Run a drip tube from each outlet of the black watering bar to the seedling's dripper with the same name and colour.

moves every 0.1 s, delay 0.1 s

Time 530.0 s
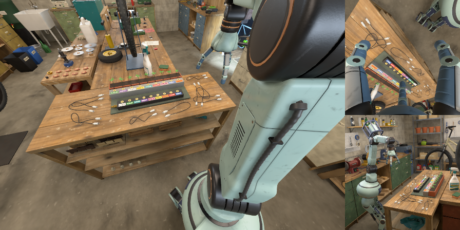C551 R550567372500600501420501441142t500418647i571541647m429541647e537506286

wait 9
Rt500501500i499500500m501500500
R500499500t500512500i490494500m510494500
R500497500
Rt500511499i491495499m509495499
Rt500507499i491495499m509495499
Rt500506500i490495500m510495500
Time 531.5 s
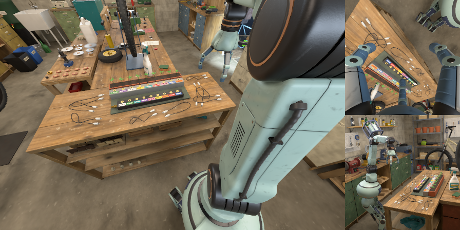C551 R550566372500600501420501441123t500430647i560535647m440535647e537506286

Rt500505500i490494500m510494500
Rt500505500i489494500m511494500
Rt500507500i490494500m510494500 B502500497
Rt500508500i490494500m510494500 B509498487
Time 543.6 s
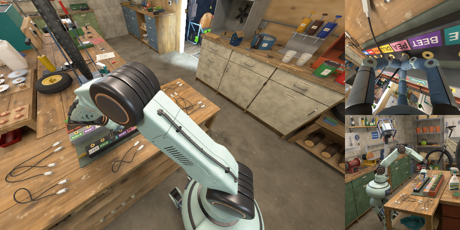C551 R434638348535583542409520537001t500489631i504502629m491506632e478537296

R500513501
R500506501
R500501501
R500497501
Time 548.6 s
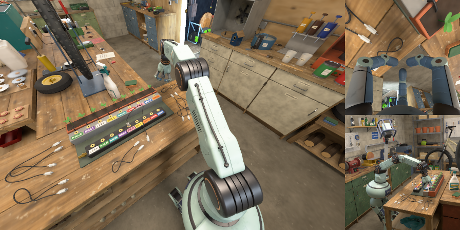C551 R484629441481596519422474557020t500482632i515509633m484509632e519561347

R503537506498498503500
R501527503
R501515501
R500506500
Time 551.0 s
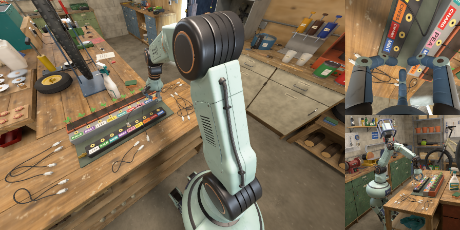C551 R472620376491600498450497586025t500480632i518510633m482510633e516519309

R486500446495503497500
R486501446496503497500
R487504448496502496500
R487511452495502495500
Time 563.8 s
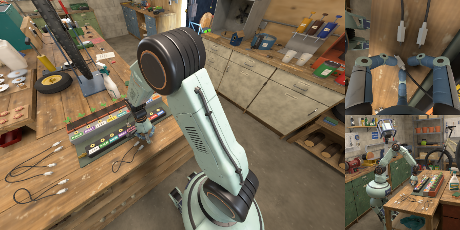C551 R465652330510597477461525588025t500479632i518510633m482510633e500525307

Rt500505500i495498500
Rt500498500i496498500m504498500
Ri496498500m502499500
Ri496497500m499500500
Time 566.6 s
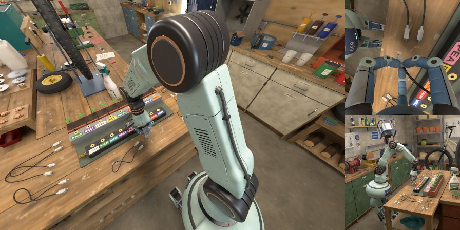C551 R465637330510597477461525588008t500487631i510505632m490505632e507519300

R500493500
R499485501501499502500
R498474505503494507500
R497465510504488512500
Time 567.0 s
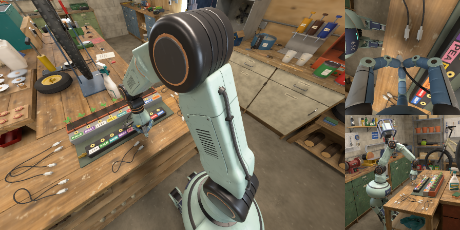C551 R465632331508597478459523588008t500487631i510505632m490505632e511516297

R494464519505483515500
R490469528506479515500
R486478537506478514500
R485487541506480513500
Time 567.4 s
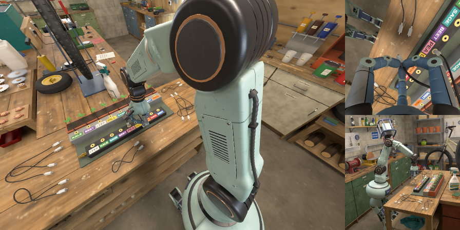C551 R461618341492599486433505574008t500487631i510505632m490505632e517513295

R484494544507481511500i489495492m511494492
R483498544508482510500
R483500544508483509500t500507495i488494490m513493490
R483500543509483508500t500508495i486493489m514493489
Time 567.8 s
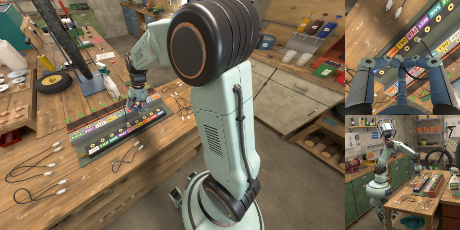C551 R454615358481598491417488555008t500487631i510505632m490505632e514516301

R483501544510482508500t500509494i486493488m515492488
R483501544510481508500
R484502544511480508500
R484505540511482507500
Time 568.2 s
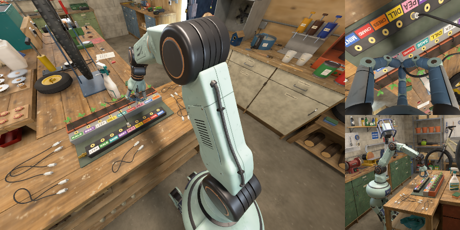C551 R447615377471596497408473528008t500487631i510505632m490505632e510523311

R487512531508486505500
R492519520504491503500
R496518510t500507495i487494490m513493490
R499512503t500505497i490495492m511495492
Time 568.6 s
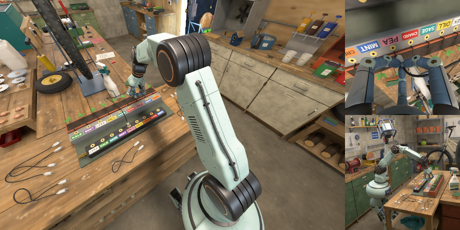C551 R441621391464593500407464504008t500487631i510505632m490505632e506533321

R500505500501500500500
hold
hold
hold
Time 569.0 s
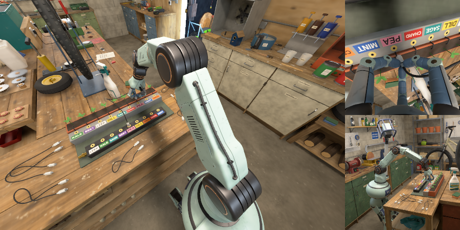C551 R441623392464593501407464503008t500487631i510505632m490505632e506533322

hold
hold
R501506500
R502512501
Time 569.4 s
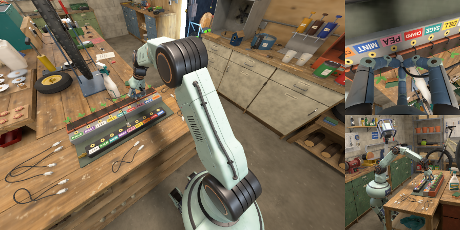C551 R441624392464593501407464503008t500487631i510505632m490505632e506534322

R502516502
R501517501
R500514501
R500510500
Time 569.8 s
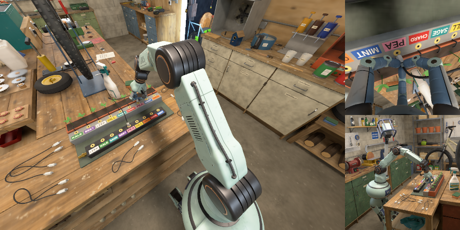C551 R441631392464593501407464503008t500487631i510505632m490505632e505536324

R500509500
R500511500
R500514500t500506496i488494491m512494491
R499515500t500507496i487493489m513492489
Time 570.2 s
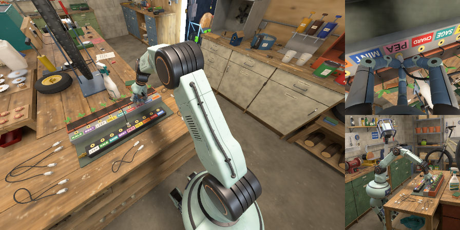C551 R441633393464593502407464503008t500487630i510505632m490506632e504537325

R498517500t500508496i485492489m515492489
R498516500t500508495
R498516500
R498515500
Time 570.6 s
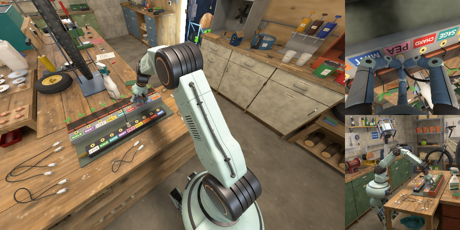C551 R441635393463593503407463504008t500488629i510506631m489507631e504537325

R498508500
R498502500
R498498500
R498496500
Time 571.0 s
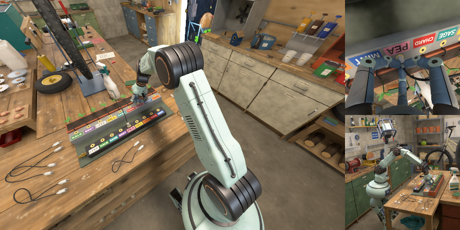C551 R442634392464593502407464504008t500487631i510505632m490506632e504537324

hold
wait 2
R499499500
R499501500
hold
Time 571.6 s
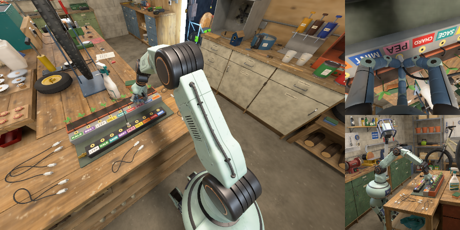C551 R442634392464593501407464504007t500487631i510505633m490505633e504537324

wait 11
Rt500505497i491495493m510495493
R499500500t500501500i498499499m502499499
R499499500t500498500i501501500m499501500
R499497500t500496500i504502500m496502500
R502490500t500492501i509505500m491506500
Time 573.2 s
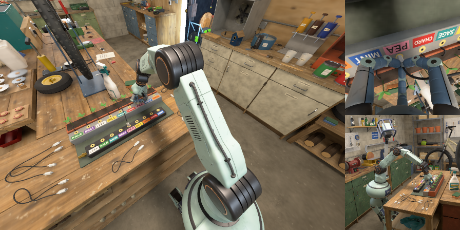C551 R442634392464593501407464504008t500487631i510505633m490505633e504537324

R506482499t500495501i508505500m491507500
R518477499t500497501i505504500
R529476499m498502500
R535474499
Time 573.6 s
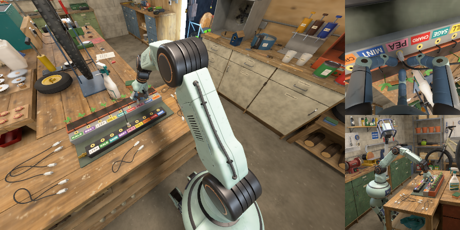C551 R447626392464593502407464504025t500480632i518510633m481511633e510531321

R535472498m501499500
R530468498
R523464499
R516461500
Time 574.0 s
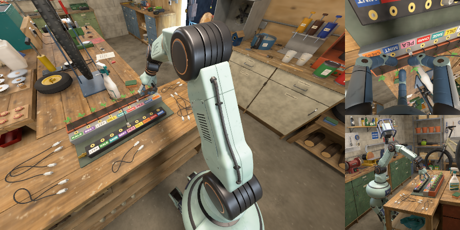C551 R461613391464593502407464503025t500480632i518510633m482510633e517523315

R510462500
R505471499
R503482500
R502491500
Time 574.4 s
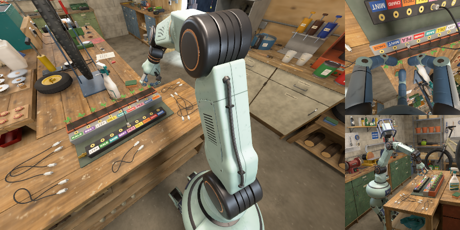C551 R465599391464593502407464503025t500480632i518510633m482510633e520520312

hold
hold
hold
R499501493t500501500i498499499m503499499
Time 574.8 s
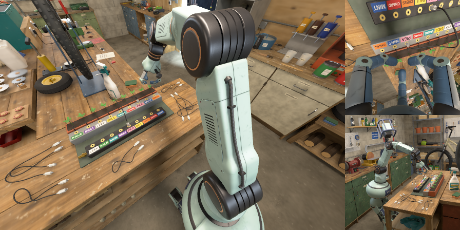C551 R465597391464593501407464504025t500480632i518510633m482510633e520520311

R498500484498500499500t500505498i493496496m508496496
R496499470497502498500t500502499i496498498m504498498
R494500458497504496500t500506497i492495495m508496495
R494500452497507495500t500499501i502501502m497502502
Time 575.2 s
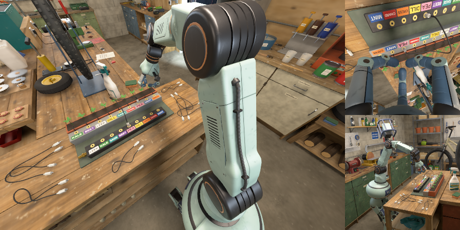C551 R464597379467594499406467508014t500483631i513507630m488507630e521515303

R494500449497509495500t500498502
R494500449498509496500
R494500448499508497500
R494502449499507497500
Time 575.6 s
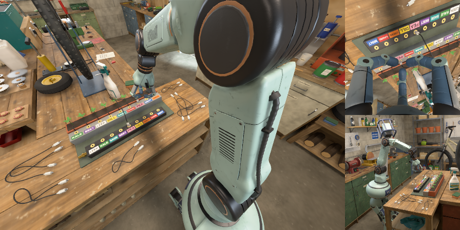C551 R461597357472596501406473521020t500482632i515509632m484509632e525508288

R494504451499507497500
R494509452499508497500
R494514455499508497500
R495521459498509497500
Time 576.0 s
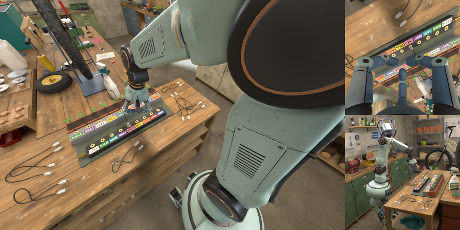C551 R459601336477597504408477532020t500482633i515509632m484509632e531505279

R495526464498510496500
R496532470497510495500
R496536475497510495500
R497538482498511494500
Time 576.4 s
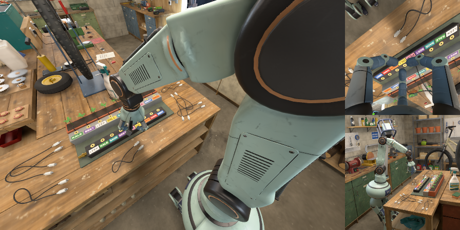C551 R457613323483598504412483544020t500482633i515509632m484509632e530505278

R498540487498511494500
R498540492498510494500
R499540496498510494500
R499539498498508494500
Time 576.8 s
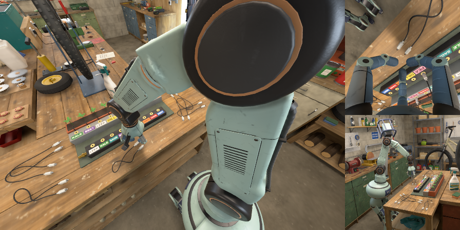C551 R456630318493600503419493558020t500482633i515509632m484509632e519509284

R499535500497505494500
R500526500
R500517500499501499500
R501507500
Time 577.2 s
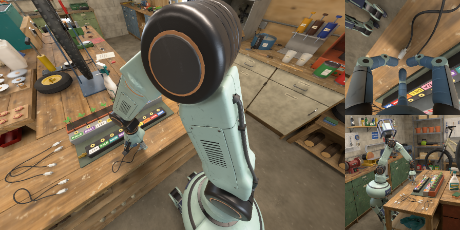C551 R457644317500600500423500564020t500482633i515509632m484509632e508515290

hold
hold
hold
R499506500
R499513500
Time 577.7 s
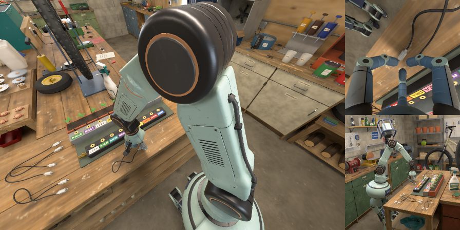C551 R457645318500600500423500564020t500482633i515509632m484509632e506515291

R499520500
R500524500
R500519500
R500512500t500506500i496498500m504498500
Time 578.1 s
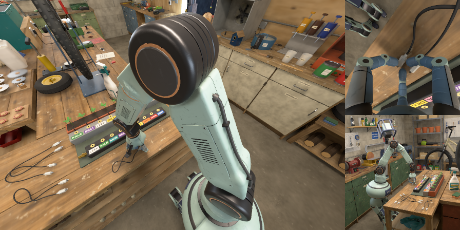C551 R456653318500600500423500564020t500482633i515509632m484509632e501519294

R500506500i500500501
Rt500501500i499499500m501499500
Rt500502498i497497497m503497497
Rt500503497i494496496m504496496
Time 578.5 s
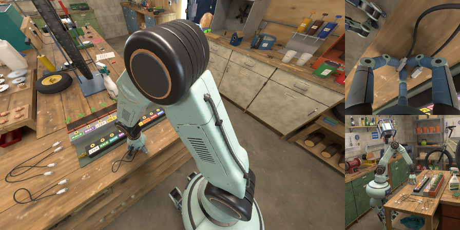C551 R456655318500600500423500564018t500484633i515510633m485510633e499520296

Ri495496497
Ri496497498
Rm503497498
hold
R502501497
